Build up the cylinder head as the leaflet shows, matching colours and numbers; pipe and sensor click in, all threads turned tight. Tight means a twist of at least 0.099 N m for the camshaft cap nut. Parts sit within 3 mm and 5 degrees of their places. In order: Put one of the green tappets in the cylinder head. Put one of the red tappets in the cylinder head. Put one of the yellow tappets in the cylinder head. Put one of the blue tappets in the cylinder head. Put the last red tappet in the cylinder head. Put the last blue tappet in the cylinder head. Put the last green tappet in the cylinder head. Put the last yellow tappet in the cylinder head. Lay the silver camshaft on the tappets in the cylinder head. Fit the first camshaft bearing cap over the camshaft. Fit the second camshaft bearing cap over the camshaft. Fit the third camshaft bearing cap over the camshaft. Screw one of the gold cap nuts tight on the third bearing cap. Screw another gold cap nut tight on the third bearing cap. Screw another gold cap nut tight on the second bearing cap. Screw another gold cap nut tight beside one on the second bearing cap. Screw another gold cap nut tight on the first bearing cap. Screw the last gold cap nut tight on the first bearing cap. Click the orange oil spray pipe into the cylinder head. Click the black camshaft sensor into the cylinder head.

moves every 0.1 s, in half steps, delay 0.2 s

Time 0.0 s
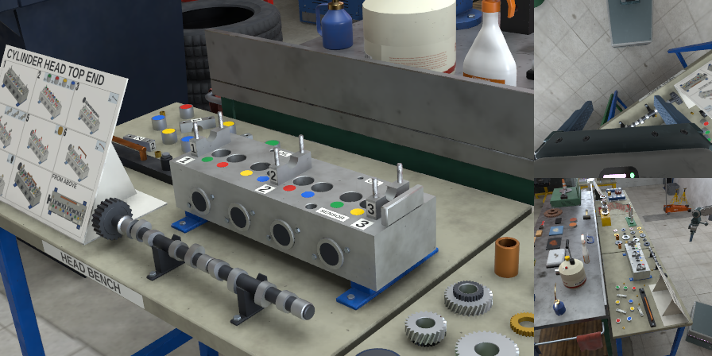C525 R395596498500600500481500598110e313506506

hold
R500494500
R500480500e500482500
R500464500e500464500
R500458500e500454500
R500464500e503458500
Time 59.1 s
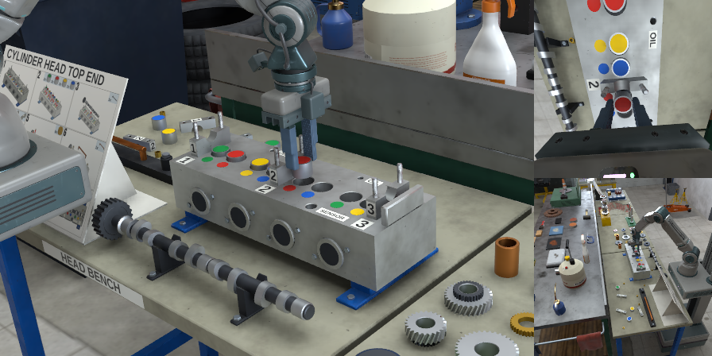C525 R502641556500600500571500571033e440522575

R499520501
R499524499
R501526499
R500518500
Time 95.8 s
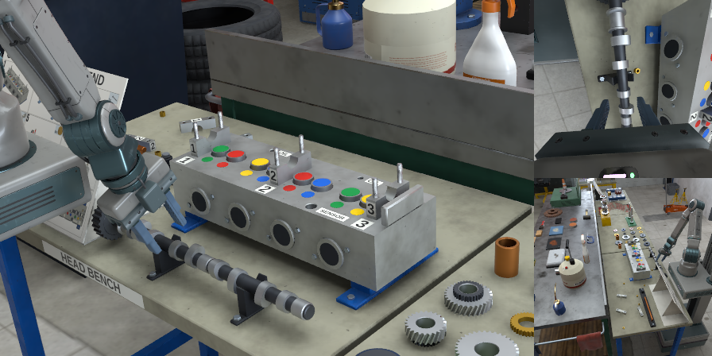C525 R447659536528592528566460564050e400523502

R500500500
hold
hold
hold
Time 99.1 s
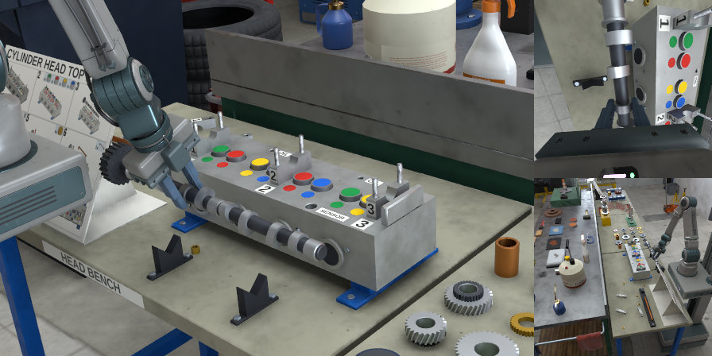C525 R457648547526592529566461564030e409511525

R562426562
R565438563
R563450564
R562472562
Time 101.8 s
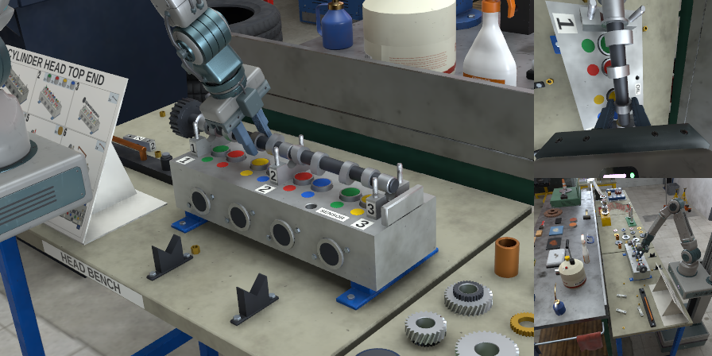C525 R485640574529592528565460564030e423510549

R496502498
R496500498500498500500
hold
hold
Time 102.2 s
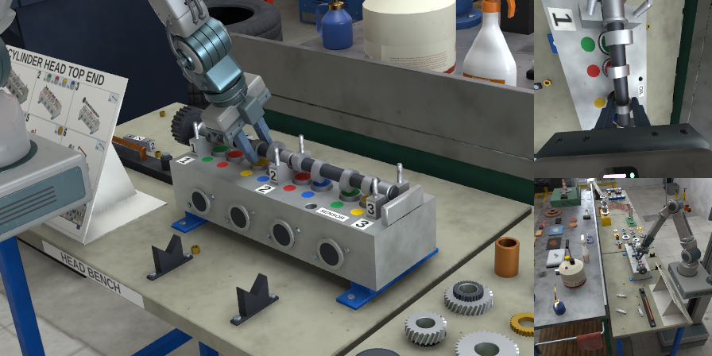C525 R485643574529592527565460564030e426512547

R499504501500500500518
hold
hold
hold
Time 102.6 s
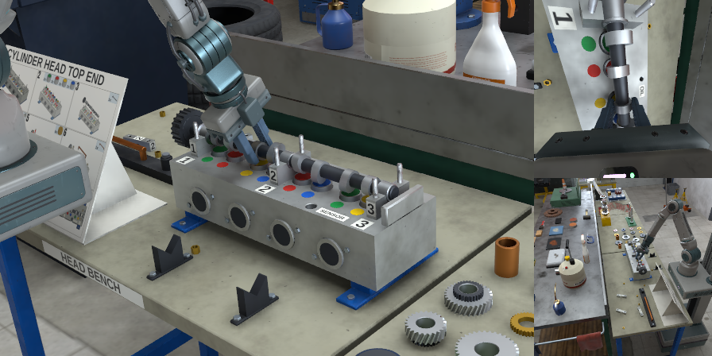C525 R485643574529592527565460565036e426513547

R497498497
R494484494
R490470490
R485456487
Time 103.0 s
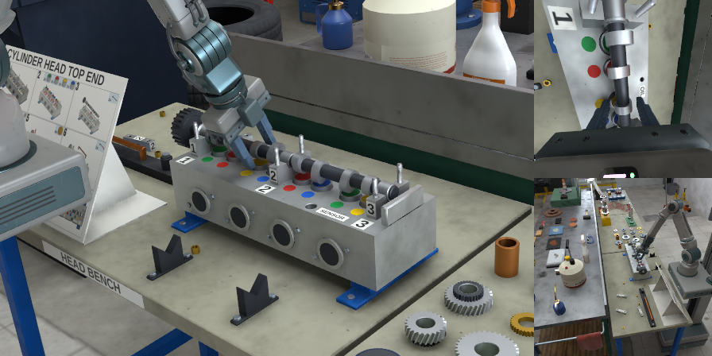C525 R485644574529592527565460565048e426513546

R483452485
R489468491
hold
R501500499
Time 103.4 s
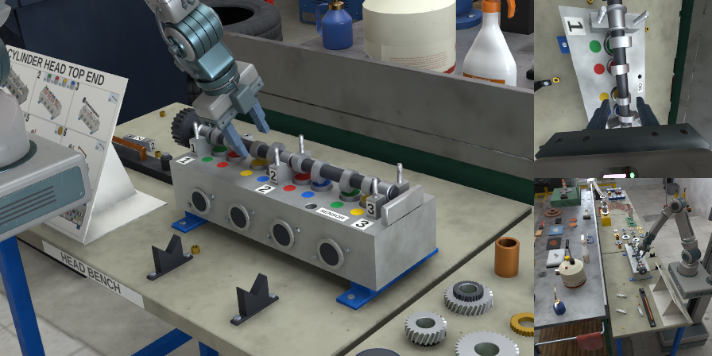C525 R483637572529592527565460565048e419507550

hold
R498494504500500500540
R494474520500502503540
R486454541498504504530
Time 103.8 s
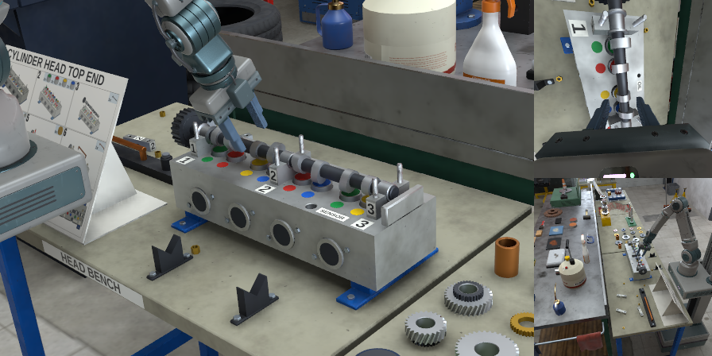C525 R482634571529592527565460565048e417506551

R475452573498508507500
R468464597497510508500
R466480609497512511500
R463490612495514513500
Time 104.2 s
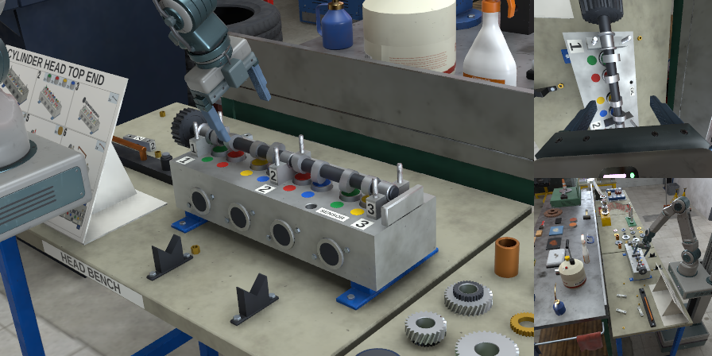C525 R480627579527593526568463563096e411502561

R463498612495514513500
R465502614496514510500
R465506614496514510500
R463508612496514510500
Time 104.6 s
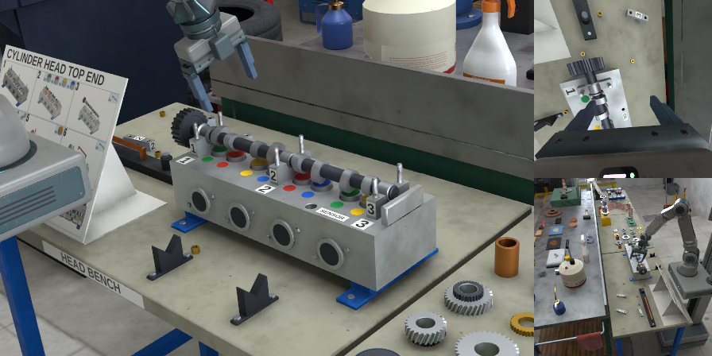C525 R473624603521595521577470557096e406501575

R463512612496514510500
R463516612496514510500
R463520612496514510500
R465522611496514510500
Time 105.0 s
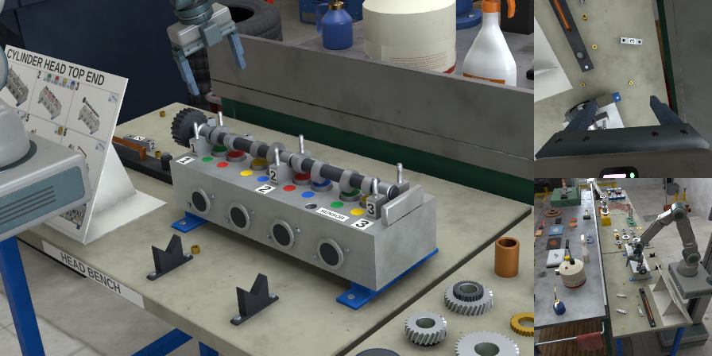C525 R466626626517597515584478550096e404503590

R466526609496514510500
R466528609494512508500
R466532607496512507500
R465536605496512507500
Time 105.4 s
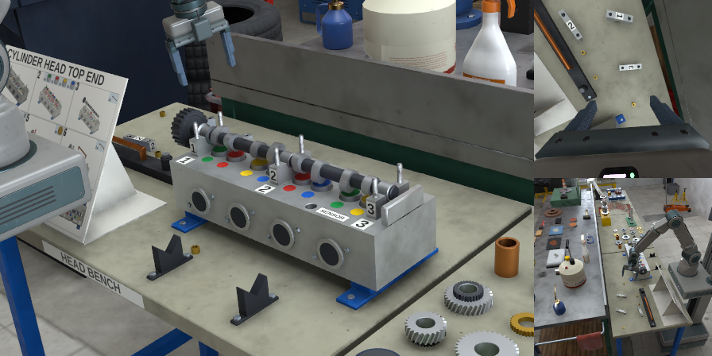C525 R460630649511599510590486542096e404509607

R468542602496514507500
R468548602494514508500
R469556598496512507500
R469562593496510507500
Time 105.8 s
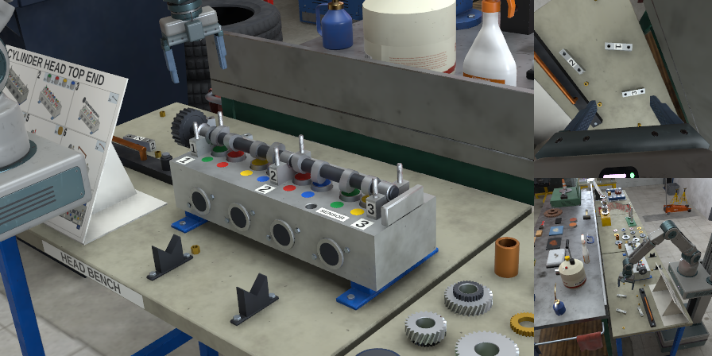C525 R453638672506600505594492534096e402520624

R474576580497510506500
R480586566497508506500
R488584539
R497568517500502500500
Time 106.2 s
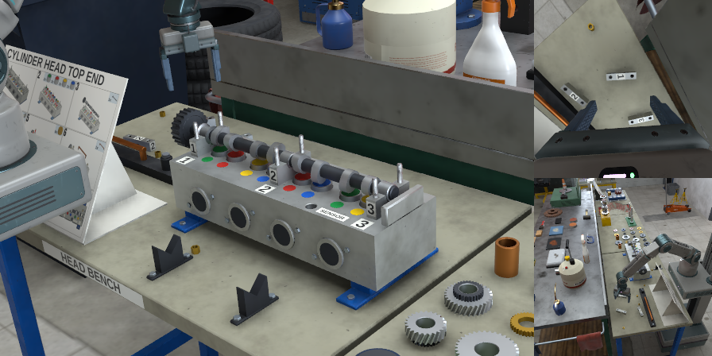C525 R448651691501600501597498526096e402536639

R500538503
hold
hold
R501500499
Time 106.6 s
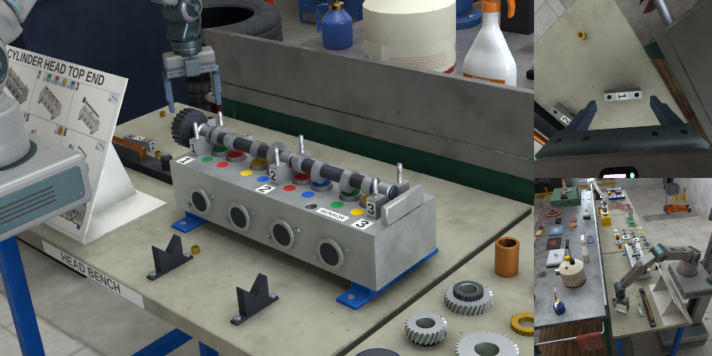C525 R446665697500600500597500524096e404548646

hold
hold
hold
R500522500e511514503
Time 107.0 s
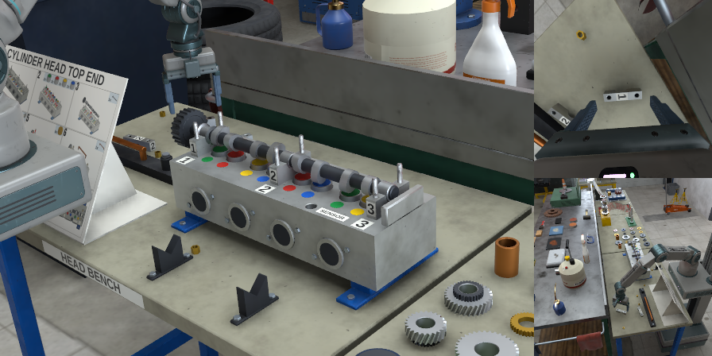C525 R446666697500600500597500524096e404548646

R500542500499500501500
R500548500
R500536500
R499520499
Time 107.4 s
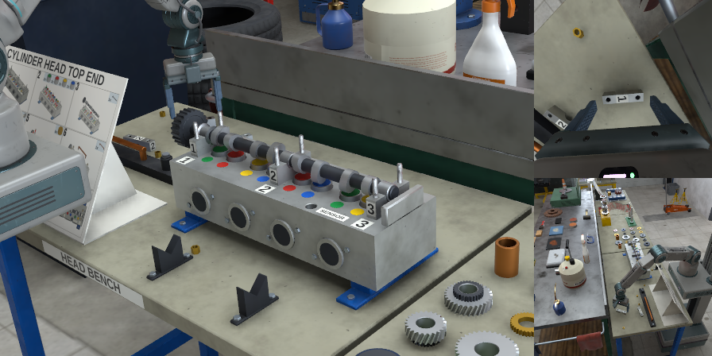C525 R446670697500600500597500524096e406551646

hold
hold
hold
hold
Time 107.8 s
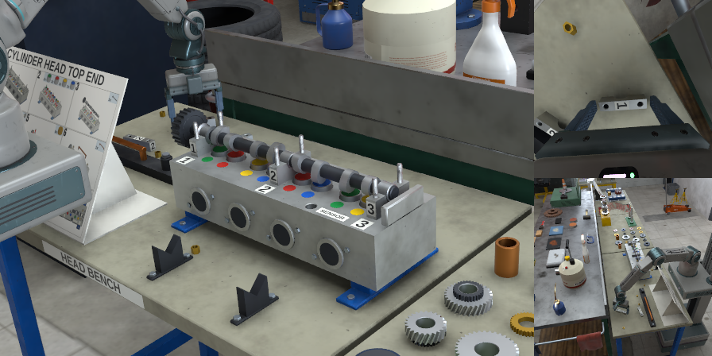C525 R446675697500600499597500524096e407555648

R501500499500500500480
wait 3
R500500500500500500493
hold
hold
R503474489
R506446472500496500500
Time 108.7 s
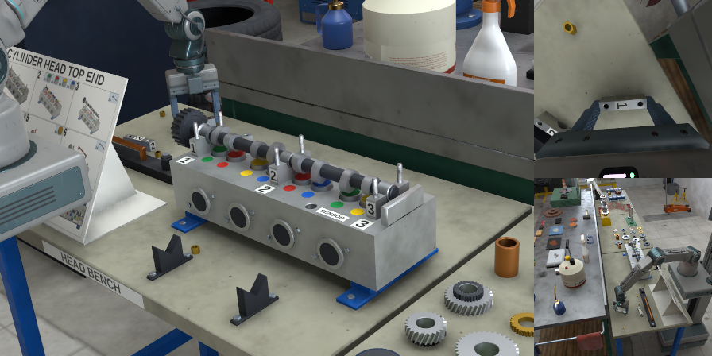C525 R446675697500600500597500524081e407555648

R511428445500492500500
R513426424500488500500
R516428413500486500500
R518432409500486500500
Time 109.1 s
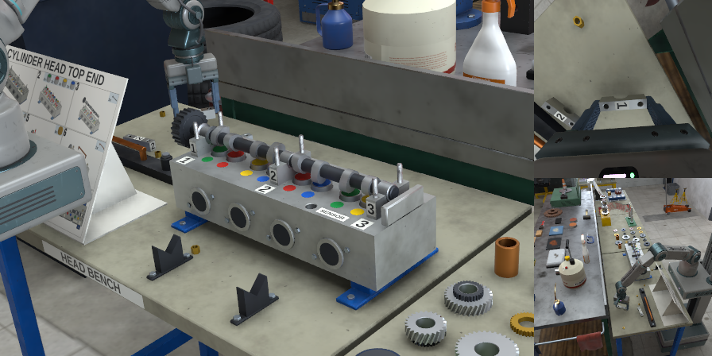C525 R447666691500600500596500526081e406545643

R518436406499486501500
R519438404497484500500
R518440403499484499500
R518442403500484500500
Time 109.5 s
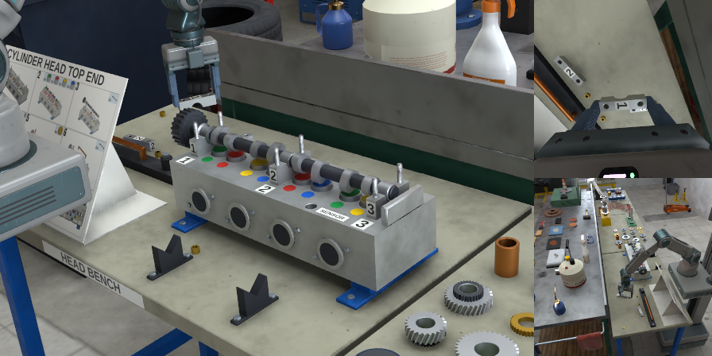C525 R450652672500600500593500536081e407528630

R520444401499486501500
R521446400499486501500
R520448399500484500500
R520450396500484500500
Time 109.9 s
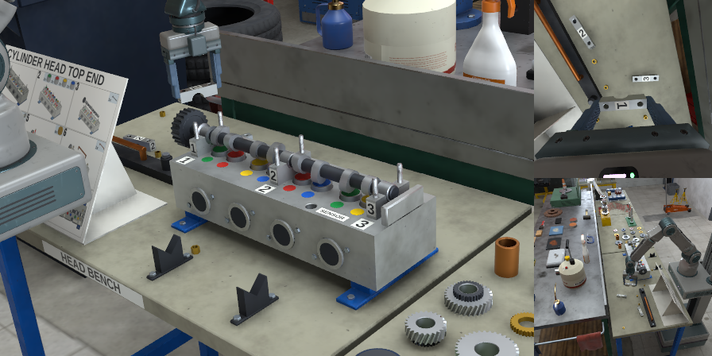C525 R454640651500600500589500546081e407515614

R520452396500484500500
R523456396497484500500
R521462394497484500500
R521468392500484500500
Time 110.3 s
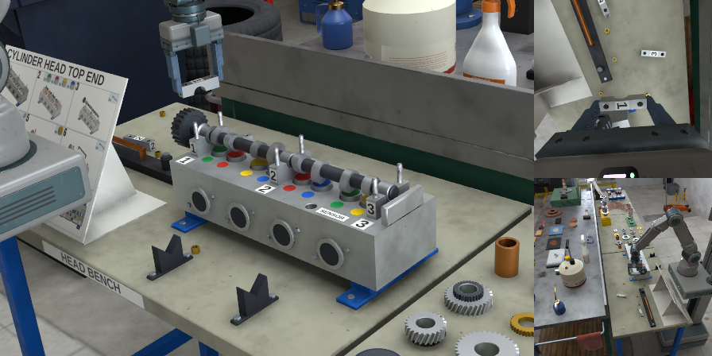C525 R457629630500600501583499556081e405506598

R521480392500484500500
R521496397500484500500
R515522428499488501500
R508540462
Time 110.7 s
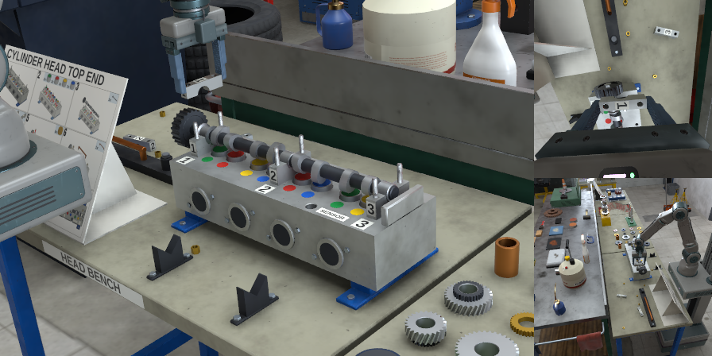C525 R461622607500600501575499566081e402501586

R503532486499498499500
hold
hold
hold
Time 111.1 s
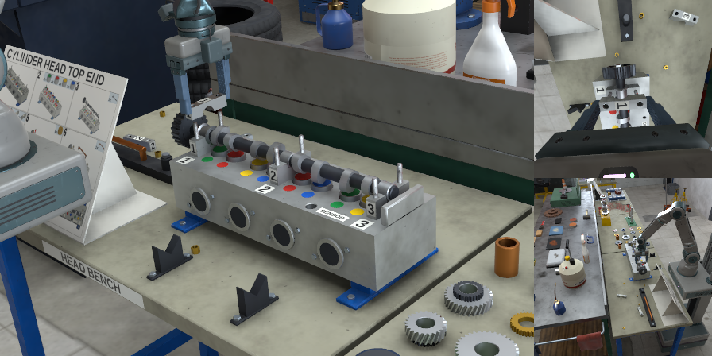C525 R463628597500600500572500570081e406502584

hold
hold
hold
hold
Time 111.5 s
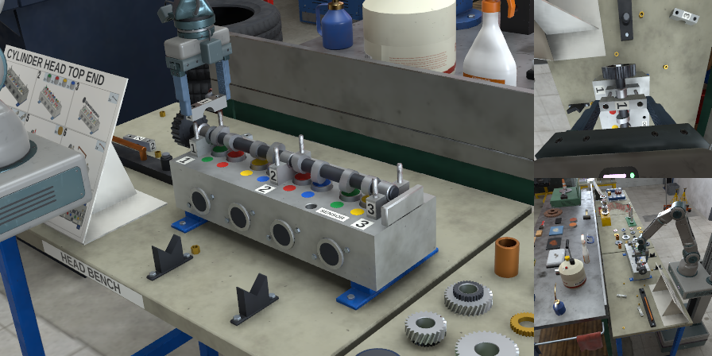C525 R462628597500600500571500570081e406502584

hold
R500506500499498501500
R499512501
R499514501
R500516500
R500522500
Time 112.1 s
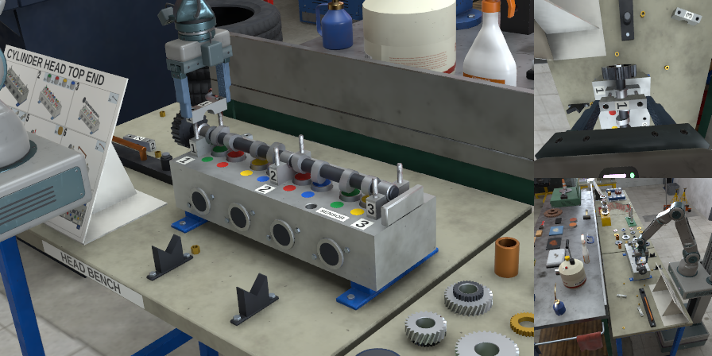C525 R462630597500600500571501571081e407503585

R500530500
R500534500
R500530500
R500518500
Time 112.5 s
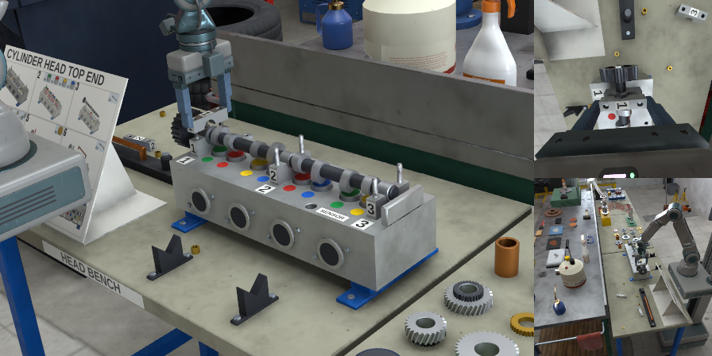C525 R462635597500600499571501571081e411505586

hold
hold
R500502500500498500516
hold
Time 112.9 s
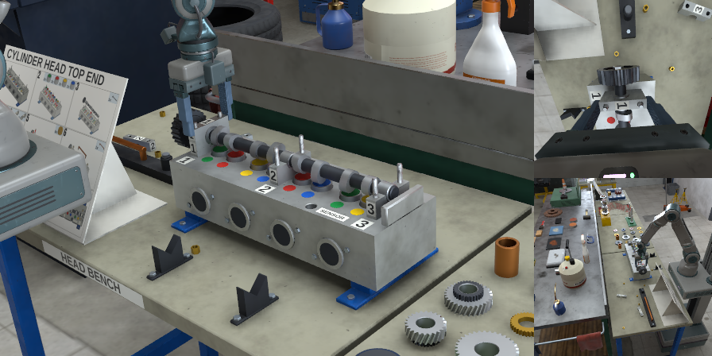C525 R462638597500600499571501571081e414506588

hold
hold
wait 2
R494468508500496500500
R485440522500486500500
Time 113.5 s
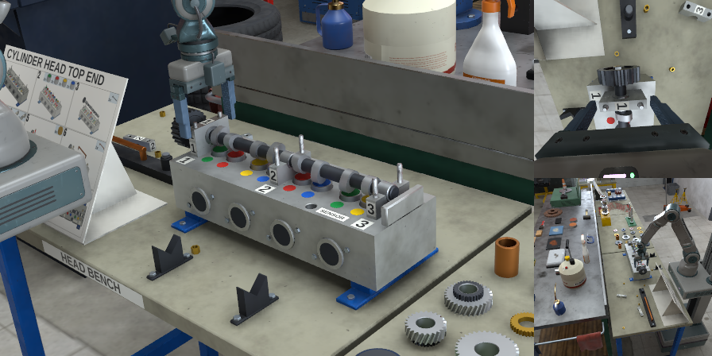C525 R462638597500600499570501571097e414507588

R469436549500468500500
R453456575500454500500
R444484592500444500500
R438504595500440500500
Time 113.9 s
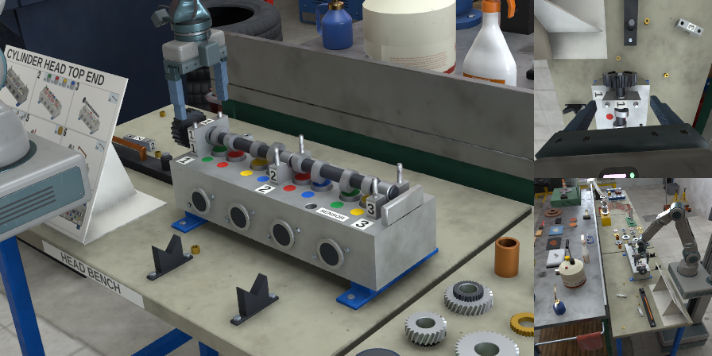C525 R460630600500600500565501576097e406502586

R440520593499440501500
R442530593500442500500
R442536593501442501500e514518541
R441540589501444501500
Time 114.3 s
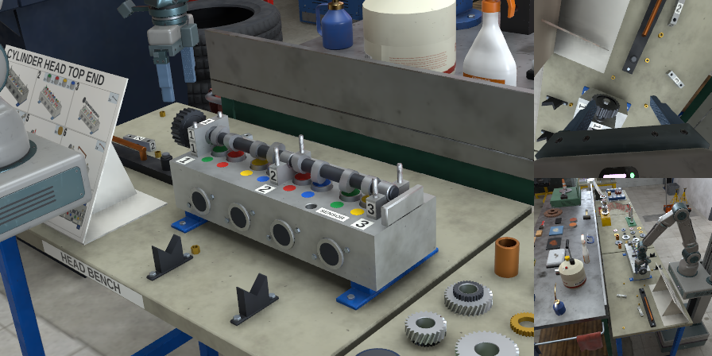C525 R448628621500600499525501597097e401502590

R444544586501446501500
R444548589500446500500
R445552588500446500500
R445554585500446500500
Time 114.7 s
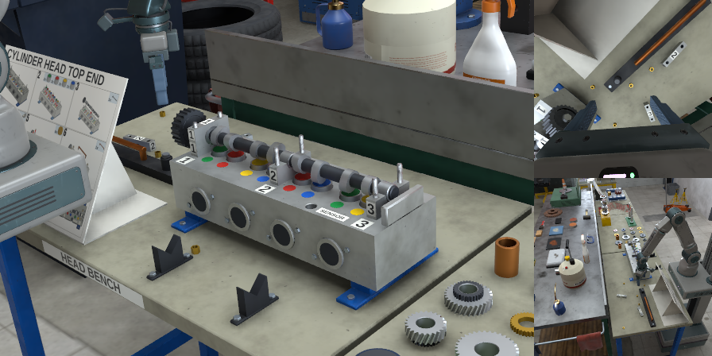C525 R436637641500600499484501599097e404507601

R447556583501448501500
R447560581501450501500
R450566578503452500500
R454568574501454499500
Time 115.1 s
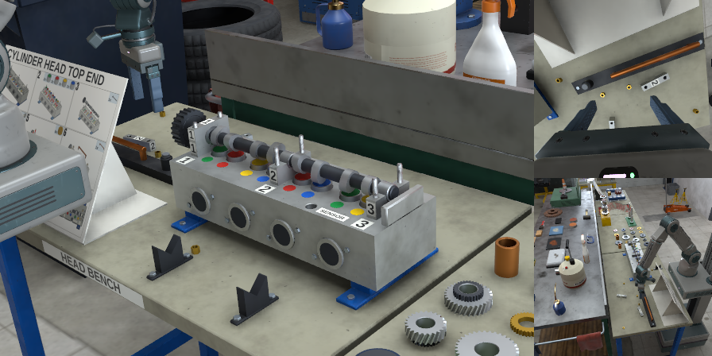C525 R425648659500600498447501585097e406516616

R465564556500464500500
R476556536500476500500
R488532517
R497510506503496500500
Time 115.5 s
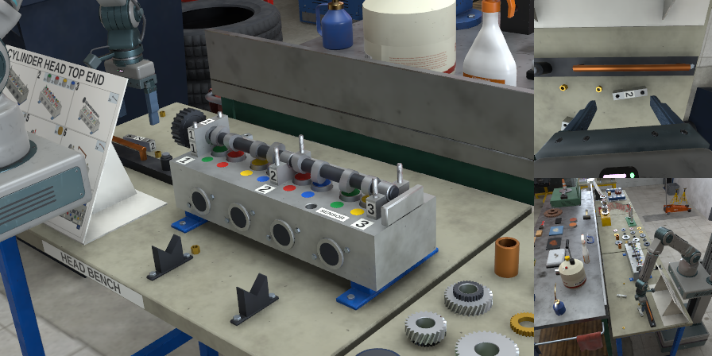C525 R416662674500600498423501564097e406528630

hold
R501500499500500500500
R500500500
hold
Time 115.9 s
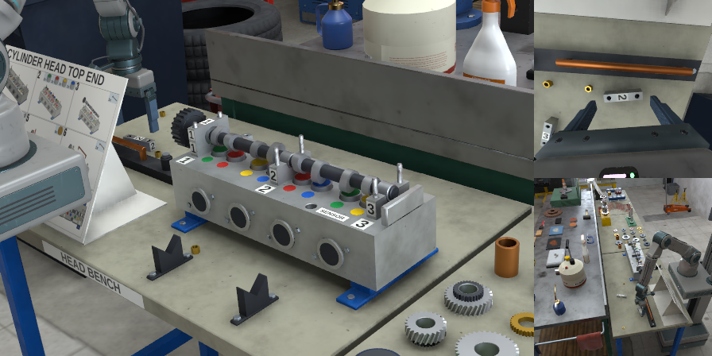C525 R415666676500600499419501559097e407531633

hold
hold
R500522500
R501542499
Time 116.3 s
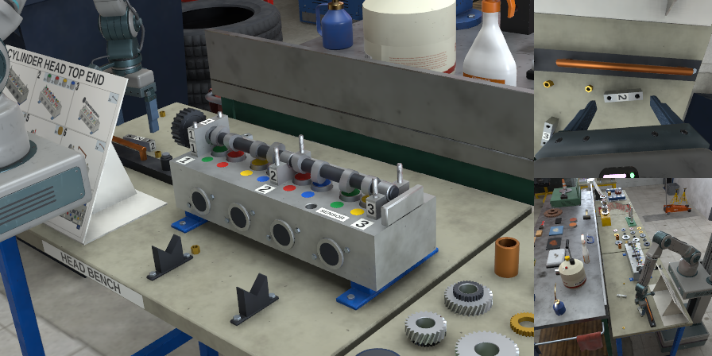C525 R415666676500600499419501559097e406531633

R501546499
R501534501503502500500
R500518500
R500506500500500500500
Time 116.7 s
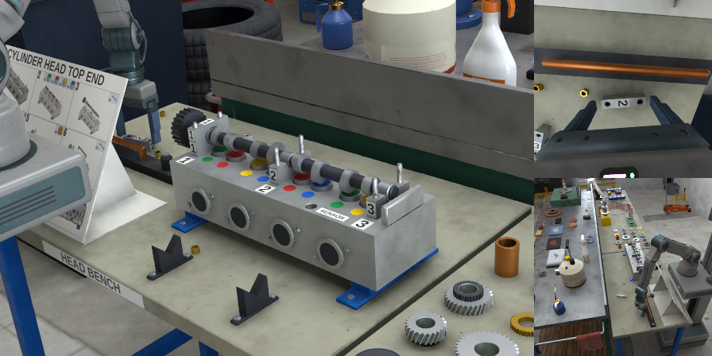C525 R415674676500600499420501559097e407536636

hold
hold
hold
R500500500500500500479
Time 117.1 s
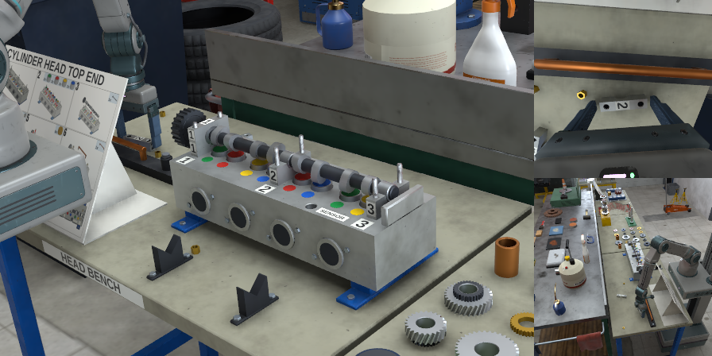C525 R415675676500600499420501560097e407538638

hold
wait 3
R500500497500500500493
hold
R500500500
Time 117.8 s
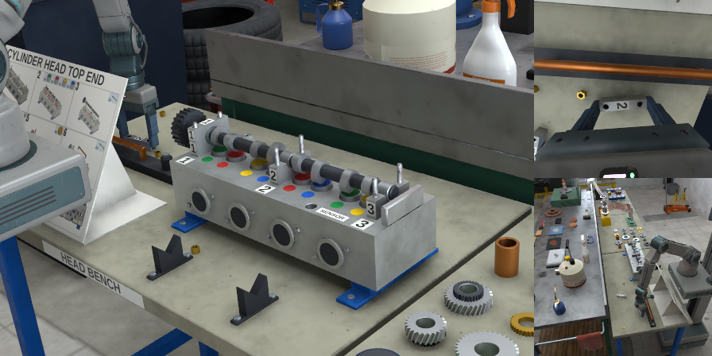C525 R415675676500600499420501560081e407538638

hold
R500484500
R501454499
R506422492500504500500
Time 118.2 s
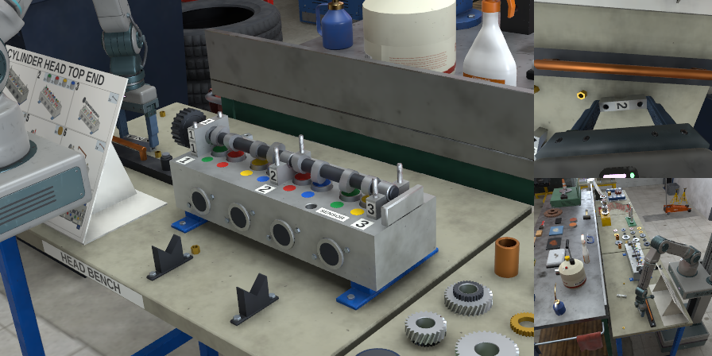C525 R415675676500600499420501560081e407538638

R516402479500510500500
R526398464500516500500
R538406450500520500500
R547418439500526500500
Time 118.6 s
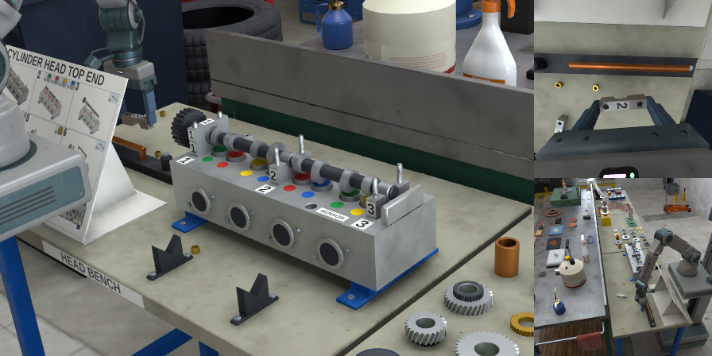C525 R417659673501600500423501563081e406527630

R553428431500530500500
R559436425500532500500
R560444421499534501500e505460427
R563452418499536501500e503466431
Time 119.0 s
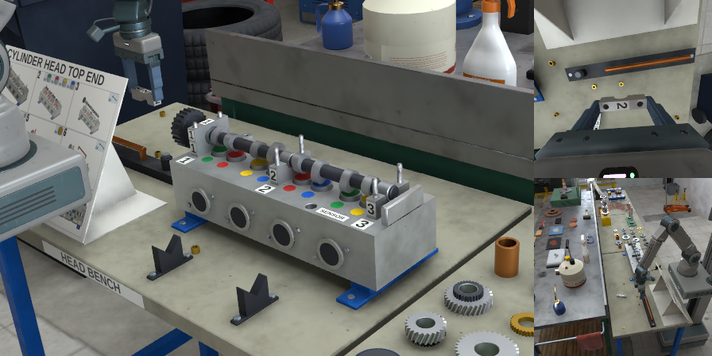C525 R427642660500600500436500577081e405514613

R566458415500538500500e499472438
R564462414500538500500e496476443
R566466413499538499500e497480448
R569470413499538499500e498484455
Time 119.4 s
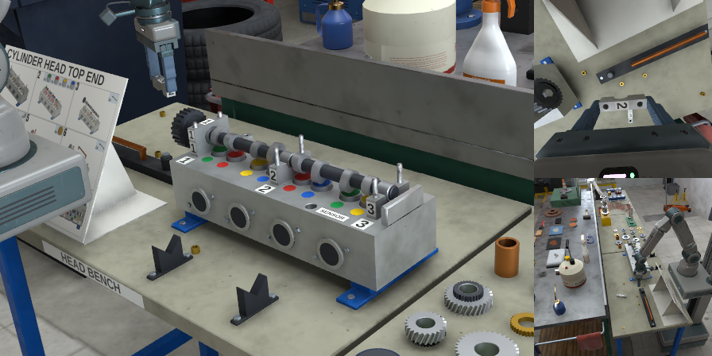C525 R439632642500600500459500591081e405506598

R567474411500538500500
R567478411500538500500
R567480411500540500500
R570482411500540500500
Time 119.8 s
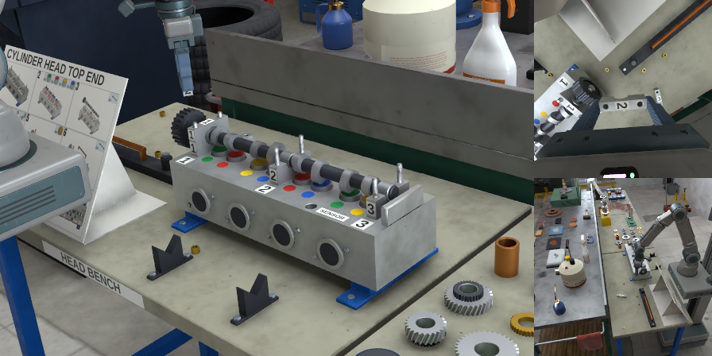C525 R453626624500600500486500599081e405503588

R569484410500538500500
R569488410499538499500
R567492411497540500500
R567494411500540500500
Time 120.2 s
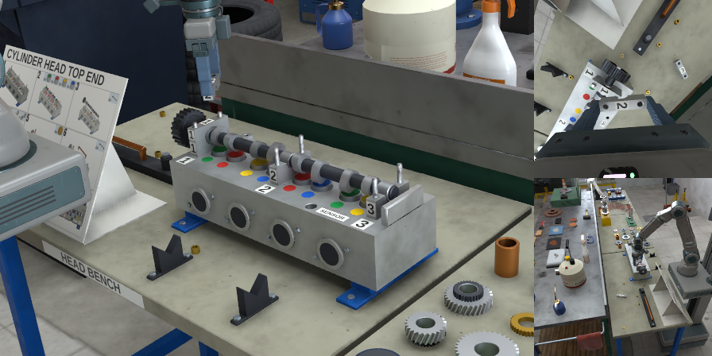C525 R465623607500600501511499599081e407502582

R569496410500540500500
R569498410500540500500
R569502410500538500500
R567508411500538500500
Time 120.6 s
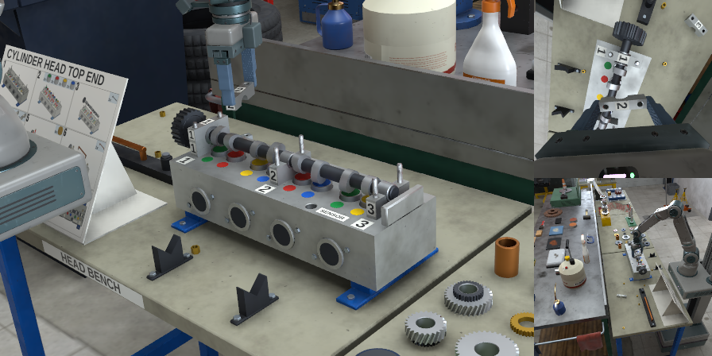C525 R480621585500600500542500591081e413504578

R567516411499538499500
R557526427499532499500
R538534450500522500500
R520530475500512500500
